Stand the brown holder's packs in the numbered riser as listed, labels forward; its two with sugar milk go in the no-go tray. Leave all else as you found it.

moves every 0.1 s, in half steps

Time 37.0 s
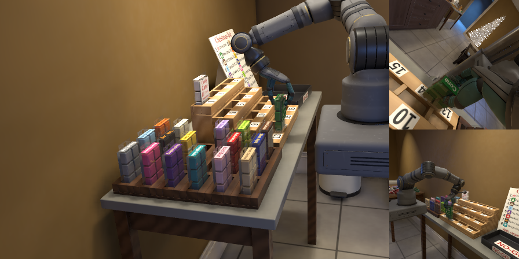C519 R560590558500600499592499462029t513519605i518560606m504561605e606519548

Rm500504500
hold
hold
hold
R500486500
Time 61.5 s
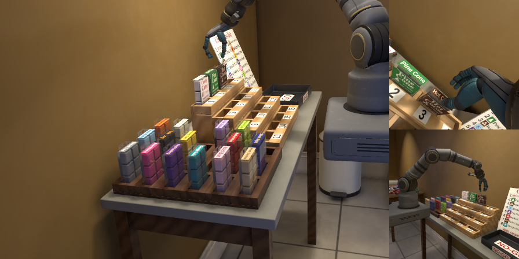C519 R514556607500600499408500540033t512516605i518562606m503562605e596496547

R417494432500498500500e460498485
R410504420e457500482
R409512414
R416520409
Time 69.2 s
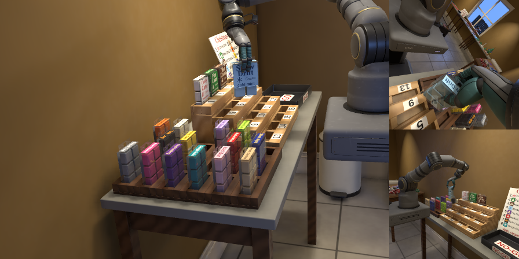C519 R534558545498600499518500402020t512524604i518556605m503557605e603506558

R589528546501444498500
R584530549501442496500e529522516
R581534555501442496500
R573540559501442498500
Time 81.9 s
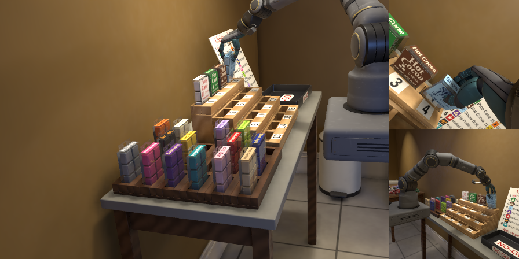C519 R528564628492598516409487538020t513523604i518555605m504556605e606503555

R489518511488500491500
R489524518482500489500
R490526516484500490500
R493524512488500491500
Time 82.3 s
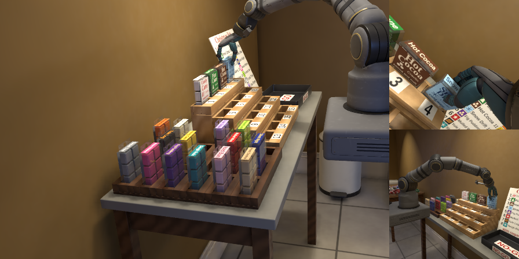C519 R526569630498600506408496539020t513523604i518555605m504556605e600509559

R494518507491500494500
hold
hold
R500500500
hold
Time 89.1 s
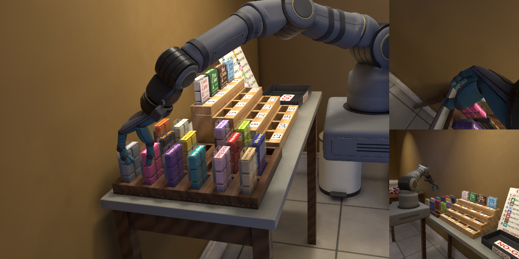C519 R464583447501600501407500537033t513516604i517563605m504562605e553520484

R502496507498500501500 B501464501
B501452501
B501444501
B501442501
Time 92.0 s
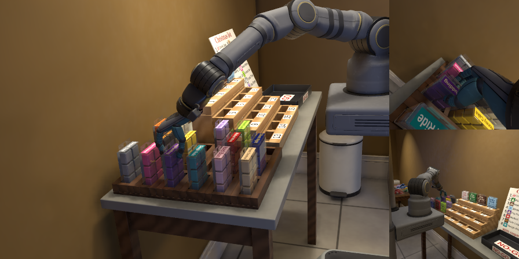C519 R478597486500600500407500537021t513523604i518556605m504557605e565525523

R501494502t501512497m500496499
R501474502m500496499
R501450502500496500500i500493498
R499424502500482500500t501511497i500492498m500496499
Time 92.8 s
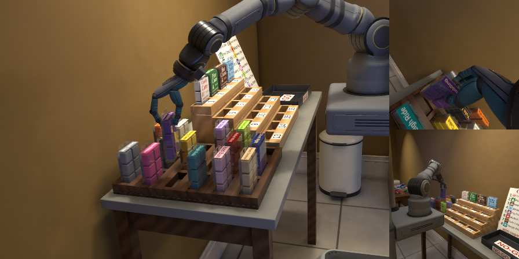C519 R479573486501600499400501510019t513524604i518555605m503556605e568512530

R501388504497446495500
R502390507497444495500e502484548
R506394510499442498500e498492545
R512400516499438498500
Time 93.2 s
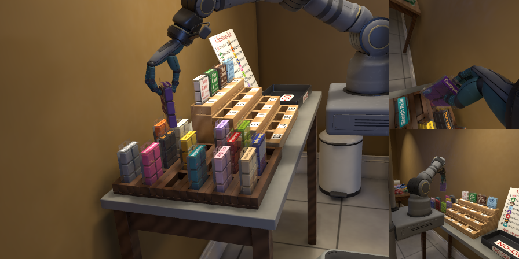C519 R479553487503600499403503475019t513524604i518555605m503556605e569508538

R519408524499434498500
R528422534499430496500
R536436543499428496500
R546454552501428496500
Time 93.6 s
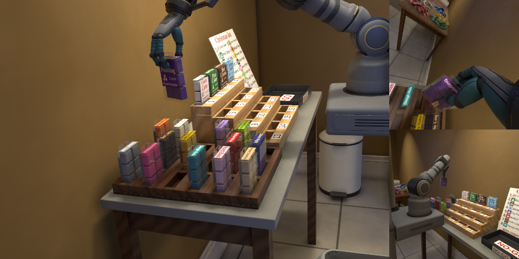C519 R485540493505600501423504436019t513524604i518555605m503556605e569508546

R552470559501428496500
R557488565501428496500
R558500569501428496500
R555508573503428495500
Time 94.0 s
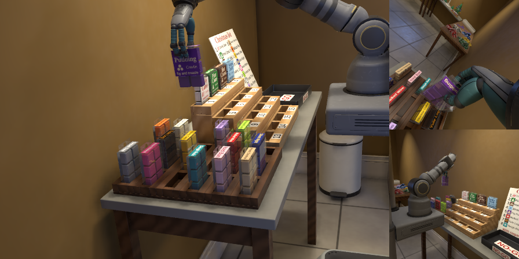C519 R494537505505600504458506409019t513524604i518555605m503556605e570508556

R550512575503428495500
R546518576503428495500
R544520576503428497500
R542522577505428497500e489530518
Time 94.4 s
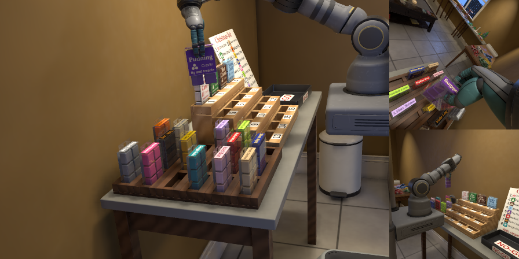C519 R502540518504600508502508400019t513524604i518555605m503556605e569511562

R541524579505428497500e489528511
R537528580505430495500e490526506
R535528580507430498500e492520506
R533530579507428498500
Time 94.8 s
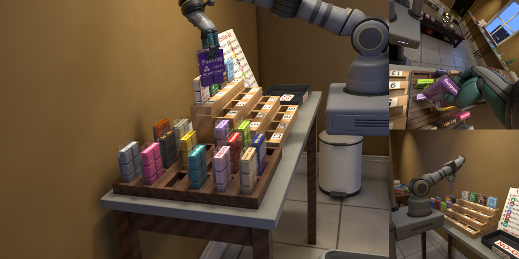C519 R508544532500599511545510411019t513524604i518555605m503556605e568516564

R533532579507428498500
R532536581507430498500e512486509
R533538579506430500500e522466510
R531540577504434499500e526466513
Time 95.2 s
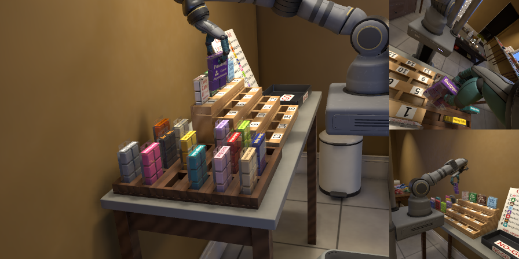C519 R514551547494599513578513439019t513524604i518555605m503556605e569514567

R529546572504438499500e522482525
R521558555502452501500
R513568537502470501500
R508566517500486500500
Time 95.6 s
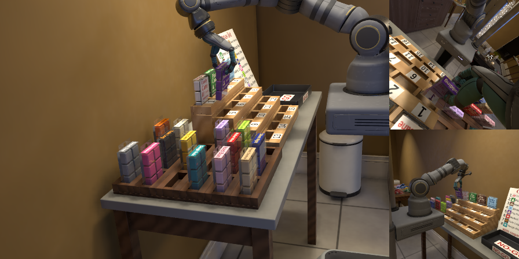C519 R517562556491599513592513463019t513524604i518555605m503556605e572512572

R502558507
R502536501500498500500
hold
hold
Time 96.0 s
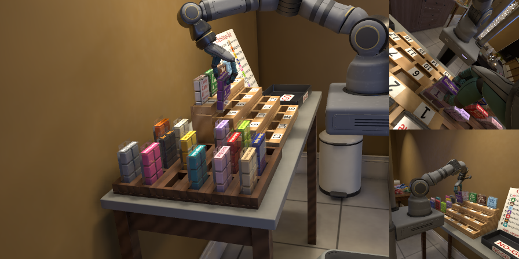C519 R517568556491599512592513464019t513524604i518555605m503556605e572514573

hold
R499510504498500501500
R499520504
R502520501498502501500
R505512497
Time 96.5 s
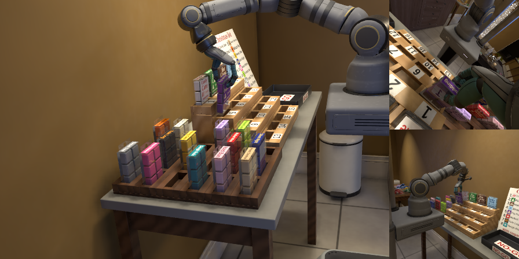C519 R517571556490599511592513464019t513524604i518555605m503556605e572515574

R503506495
R499506498498500499500
R493512504493500496500
R490518514488500493500
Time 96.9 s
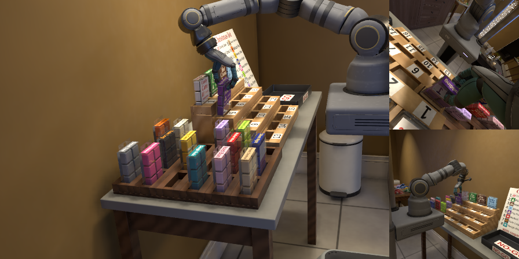C519 R517572555491599510592512463019t513524604i518555605m503556605e572516574

R489524520484500490500
R490526520484500490500
R492522514486500492500
R495518509491500494500
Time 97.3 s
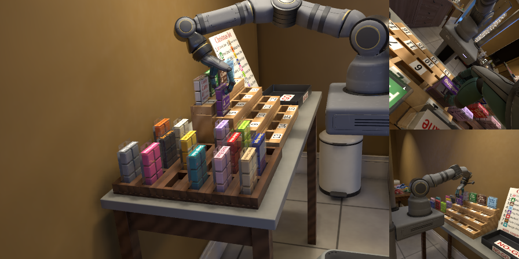C519 R515577558497600500593503462019t513524604i518555605m503556605e569523574

hold
hold
hold
hold
Rt500506498i499496499m500498499
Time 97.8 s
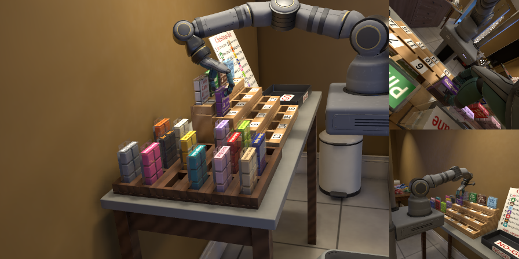C519 R515578559499600499593501462019t513524604i518555605m503556605e568525573

R499496502t501500500i500499500m500499500
Rt500499500i500501500m500501500
Rt500499500i500502500m500502500
R502496501t500499500i500503500m500503500
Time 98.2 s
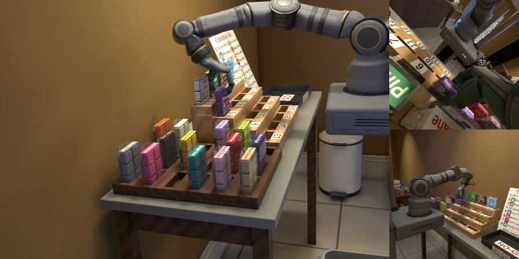C519 R515578559499600499593501462023t513521604i518557605m503558605e568525573

R502492501t500498500i500503500m500503500
R502478501t500497500i500503500m500503500
R501462502
R502446501t500497500m500502500e503472482
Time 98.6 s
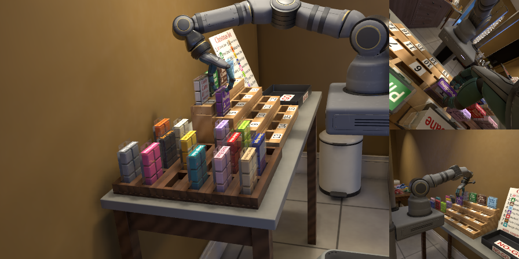C519 R515574559498600499593501462029t513519604i518560605m503561605e568523573

R507436498498498499500i500501500e507448467
R523438485t500498500i500501500e521432475
R543448472500500500500i500501500m500501500e539424494
R556470461e548430507
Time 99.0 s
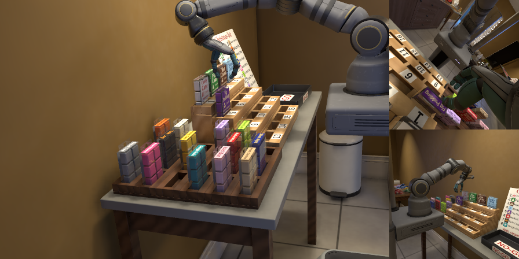C519 R520564555498600498593501463032t513517604i518561605m503562605e571512569

R559490456
R550524451501500498500i500501500
R539558455
R526580464501498498500
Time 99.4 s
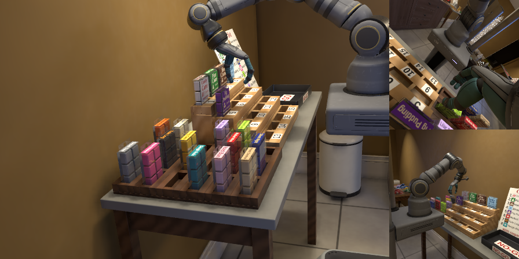C519 R528569547499600499593501463033t513517604i518562605m503562605e578505570

R514586477
R507574488
R503556497500500500500
R500532500
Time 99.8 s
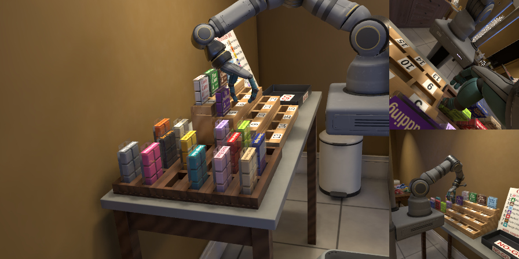C519 R530582545500600499593500463033t513517604i518562605m503562605e575508571

hold
hold
hold
B500501500
B499508500
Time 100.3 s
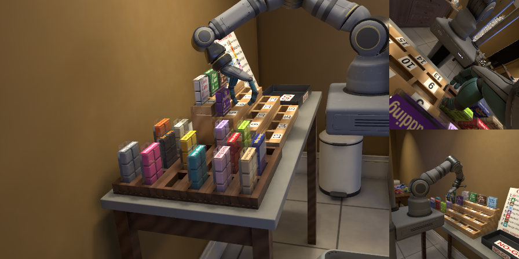C519 R530583545499600499593500463033t513517604i518562605m503562605e575509571

B498521500
B497535500
B496547499
B496555499
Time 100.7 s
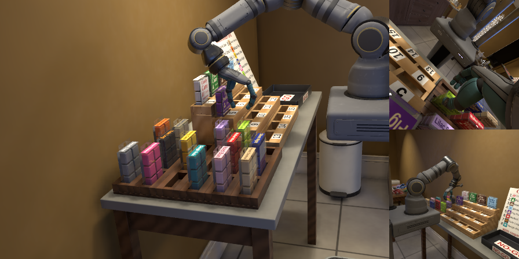C519 R526583532499600499593500463033t513517604i518562605m503562605e572509558

B495559499
B495559500
B495555500
B496547500
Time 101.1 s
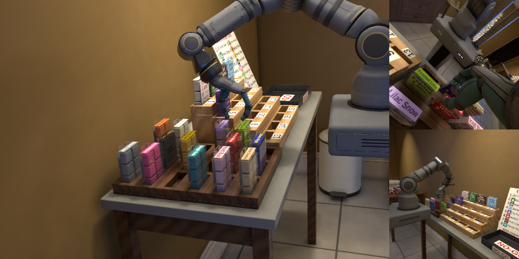C519 R520583507499600500593500463033t513517604i518562605m503562605e565509534

B497535499
B499520499
hold
hold
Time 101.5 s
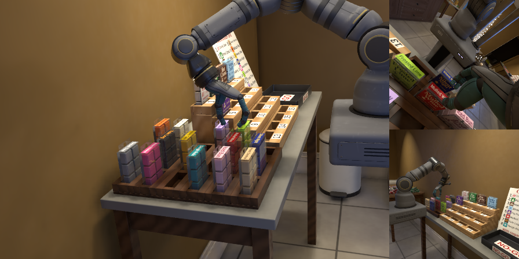C519 R517583498499600500593500463033t513517604i518562605m503562605e563509524

hold
hold
hold
hold
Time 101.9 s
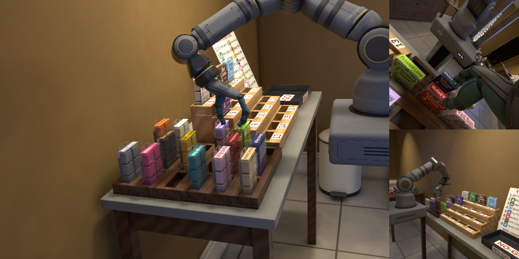C519 R517583498499600499593500463033t513517604i518562605m503562605e563509525

hold
R502518501
R502538499
R502556499
R501562498
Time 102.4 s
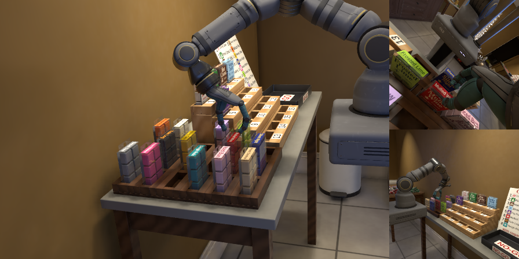C519 R518589498500600500593500463033t513517604i518562605m503562605e561511525

R500556500
R500546500
R500528500500500500500
hold
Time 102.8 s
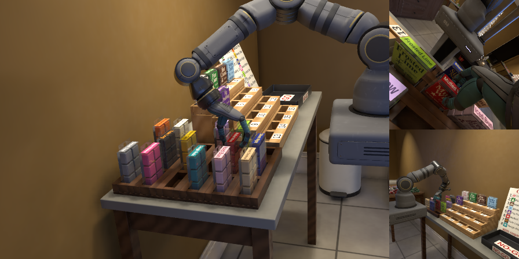C519 R518597498500600499593500463033t513517604i518562605m503562605e559515525

hold
hold
Rt500502500i500498500m500497500
Rt500508500i500493500m500492500
Rt500511500i500489500m500488500
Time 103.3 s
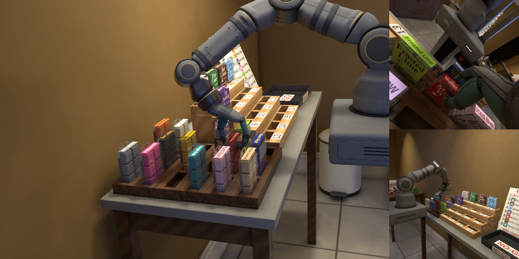C519 R518598498500600500593500463025t513520604i518559605m503558605e559516525

Rt500508500i500491500m500493500
Rt500502499i499500499m500500499
Rt501508497i499498498m500500498
R501496502t501513496i499496498m500498498
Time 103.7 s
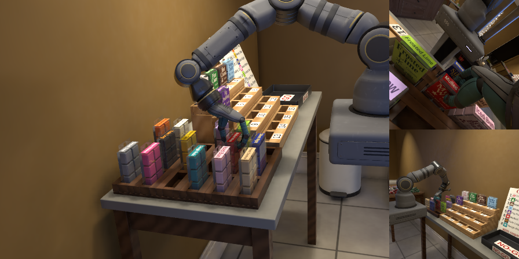C519 R518598498500600500593500463021t513523604i517557605m503557605e559516525

R501476502t501511497
R502452501500502500500t500511498i500493499m500495499
R500426500500514500500i500492499
R500406500500528500500i500492498
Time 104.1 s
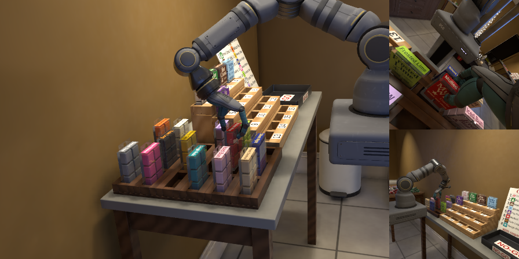C519 R518589498499600500591500459019t513524604i518556605m503556605e561512525

R499394502499540498500t500512497i500491498m501494499
R499390502497548497500
R501392504496552499500
R501396511496554499500
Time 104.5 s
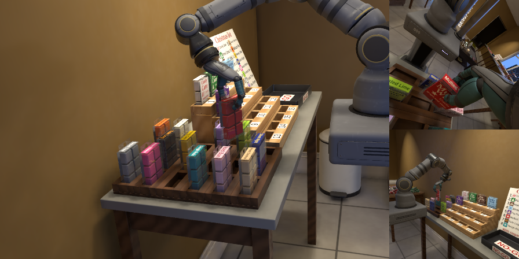C519 R518569498500600498575499434019t513524604i518555605m504555606e569502526

R504404524496556499500
R505414536496560499500
R506426553496564501500
R508438564496566501500
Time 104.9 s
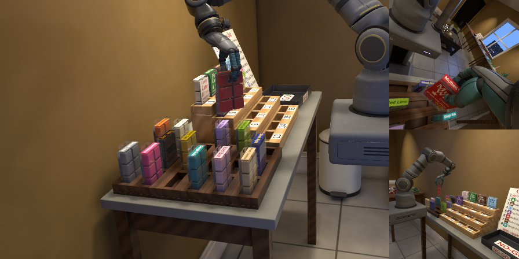C519 R518554505499600496544497410019t512524604i518555605m504555606e580494527

R510452577496566501500
R510464586496564501500
R513474592498562501500
R512480594498562501500
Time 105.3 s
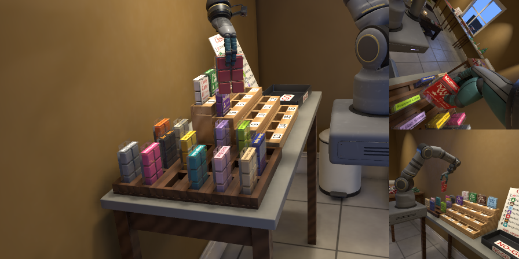C519 R520547520496600495505495400019t512524604i518555605m504555606e590489527

R512482594498562501500
R512482594497562503500
R510480594499562504500
R510480594499562504500
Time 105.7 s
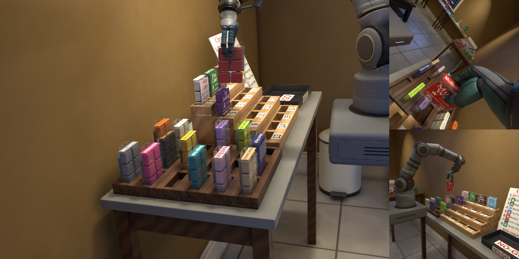C519 R522544537492600496467493406019t512524604i518555605m504555606e597486526

R511480592499564502500t502513496i500493498m500495497
R509480591499564504500
R509478591499564504500
R507478591499564504500
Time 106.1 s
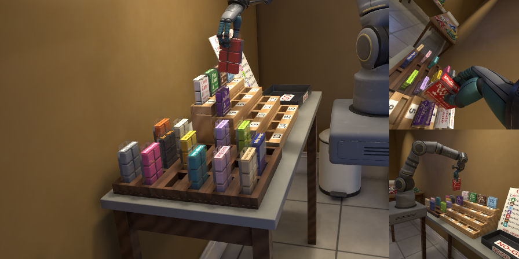C519 R524540554489599498432491427019t513524604i518555605m504555605e601485525

R507480589499566504500
R506486585501568504500
R508498581501570504500
R507512574501572504500
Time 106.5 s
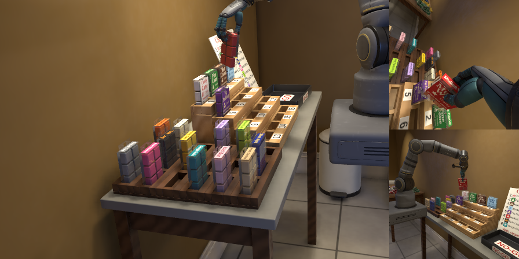C519 R525539569487599503408489462019t513524604i518555605m504555605e604483523

R506534562501572502500
R504554549503572503500
R501574529503568503500
R498590514503562503500
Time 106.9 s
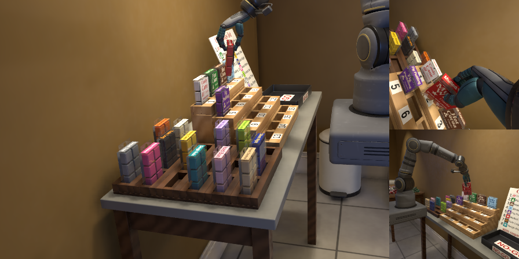C519 R525549578488599510401487505019t513524604i518555605m504555605e605482518

R499596504502554501500
R501594498502548501500
R501578498502536501500
R501560498500524500500
